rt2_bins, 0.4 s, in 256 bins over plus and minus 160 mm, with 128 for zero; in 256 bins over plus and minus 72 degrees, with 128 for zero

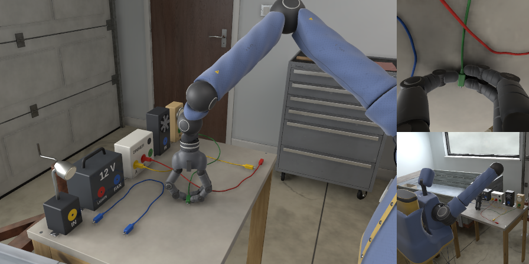R 694 -28 4, -5 9 -99, -90 -43 0, 10, tips 0 -20 159, 15 11 160, -15 14 160. Base. Camera 254 779 667, 41 -81 -42, -89 -46 2

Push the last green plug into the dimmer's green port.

0 128 128 129 128 128 128 255 128 142 119 128 116 121 128 116 121 128 128 128
